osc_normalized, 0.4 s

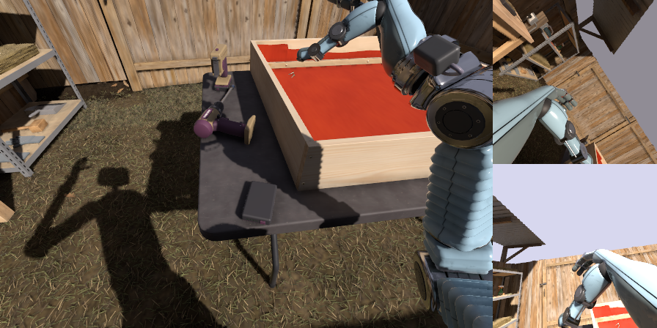R 601 -157 355, 55 74 -38, 73 -21 65, 104, tips 16 29 126, 25 149 127, 6 149 127, -11 150 122, -28 152 106. L 492 320 340, 54 -84 11, -84 -54 3, 108, tips 16 -23 126, 25 -155 127, 7 -155 127, -11 -156 122, -28 -156 103. Camera 227 -11 415, 72 -10 -68, -13 -99 0

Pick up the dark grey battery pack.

[-0.016, 0.098, -0.172, -0.345, -0.045, 0.285, -0.91, 0.000, 0.000, 0.000, 0.000, 0.000, 0.000, 0.000, 0.000, 0.000, 0.000, 0.000, 0.000, 0.000, 0.000, 0.000, 0.000, 0.000, 0.000, 0.000, 0.000, 0.000, -1.00, 0.000, 0.000, 0.000, 0.000, 0.000, 0.000, 0.000, 0.000, 0.000, 0.000, 0.000, 0.000, 0.000, 0.000, 0.000]
